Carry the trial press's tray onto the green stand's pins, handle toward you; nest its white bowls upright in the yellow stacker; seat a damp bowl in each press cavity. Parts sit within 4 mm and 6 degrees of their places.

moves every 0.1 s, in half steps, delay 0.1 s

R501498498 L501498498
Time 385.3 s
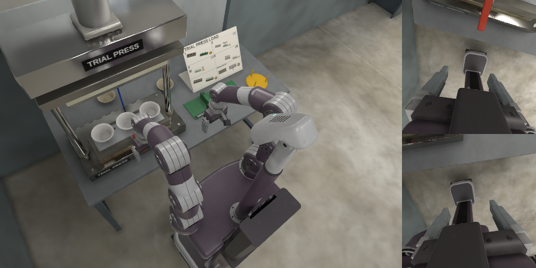C559 R527765423500600500579500561094e569673381 L455771387500600499578500562094e486677339

R501494498 L501494498
R501484498e500484500 L501482498e500484500
R501468498e499466502 L501468498e499466502
R501454498e500456500 L501454498e500456500
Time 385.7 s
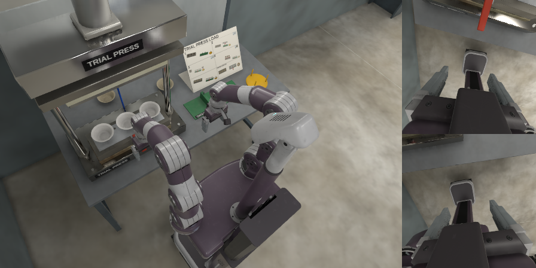C559 R527762423500600500579500561094e570672381 L455768387500600499578500562094e486676338

R501446498e504456497 L501446498e502456496
R503448499e504458497 L503448499e502456496
R503454499e500458500 L503456499e500458500
R501458498e500458500 L500458500e500458500
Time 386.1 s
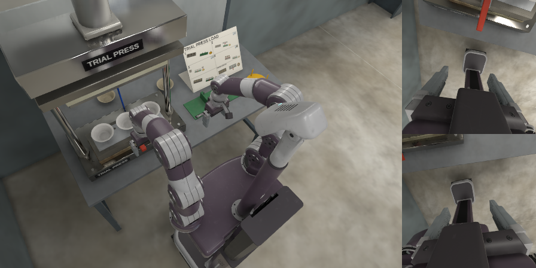C559 R527751423500600500579500561094e570663380 L455757387500600499578500562094e487666338

R500458500e500458500 L500458500e500458500
R500458500e500458500 L501458498e500458500
R501458498e500458500 L501458498e500458500
R501464498e496458503 L501464498e499460502
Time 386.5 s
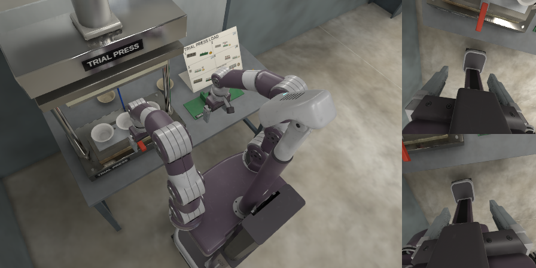C559 R527742423500600500579500561094e570654380 L455748387500600499578500562094e487657338

R501478498e496466504 L501478498e497468505
hold
hold
hold
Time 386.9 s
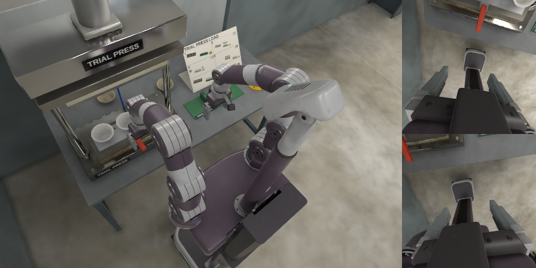C559 R527739423500600500579500561094e569647381 L455745387500600499578500562094e486651339

hold
hold
B500498500
B501491499
B503481498
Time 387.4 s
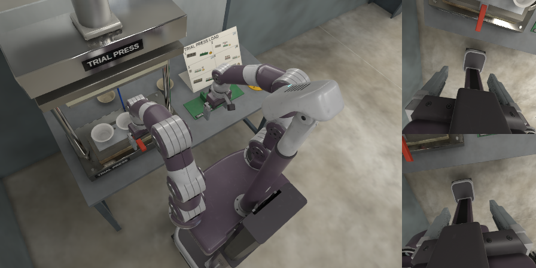C559 R527739423500600500579500561094e570647381 L455745387501600500578500562094e486651339

B505471497
B506461496
B508452495
B509444495
